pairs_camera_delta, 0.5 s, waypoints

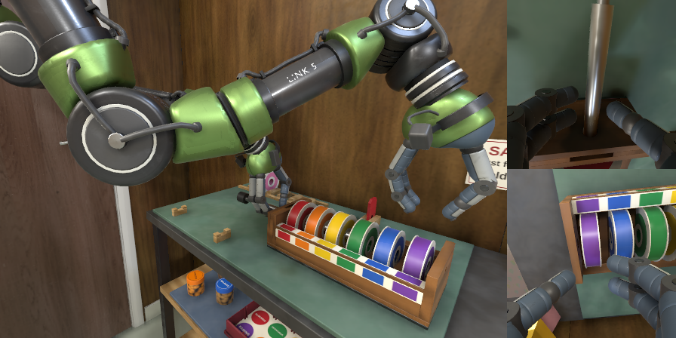R 248 48 354, 10 93 36, -70 -19 69, 29, tips 0 -23 145, 12 23 147, -12 23 147. L 51 87 580, 25 94 22, 71 -33 62, 26, tips 0 23 145, 12 -20 147, -12 -21 147. Base. Camera 1155, 1 -97 -24

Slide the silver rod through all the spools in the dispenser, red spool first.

R: position x=+0 y=+0 z=+0 grip=+1 thumb thumb_x=+0 thumb_y=+1 thumb_z=+0 index index_x=+0 index_y=+0 index_z=+0 middle middle_x=+0 middle_y=+0 middle_z=+0 | L: position x=-11 y=-2 z=+12 rotation rx=-4.3 ry=+0.4 rz=-1.9 grip=+11 thumb thumb_x=+0 thumb_y=+5 thumb_z=+1 index index_x=+0 index_y=-7 index_z=+0 middle middle_x=+0 middle_y=-6 middle_z=+0 | base forward=+0 left=+0 turn_left=+0.0
